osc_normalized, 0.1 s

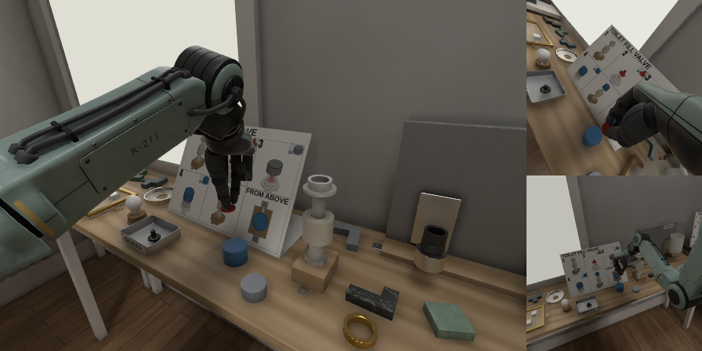R 577 167 173, -2 4 -100, 78 62 1, 1, tips 19 46 148, 31 67 150, 8 64 149, -14 50 70. Base. Camera 298 -230 416, 64 67 -38, 71 -70 -4

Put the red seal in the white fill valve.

[0.067, -0.098, 0.093, 0.000, 0.009, -0.031, 1.00, 0.000, 0.000, 0.000, 0.000, 0.000, 0.000, 0.000, 0.000, 0.000, 0.000, 0.000, 0.000, 0.000, 0.000, 0.000]
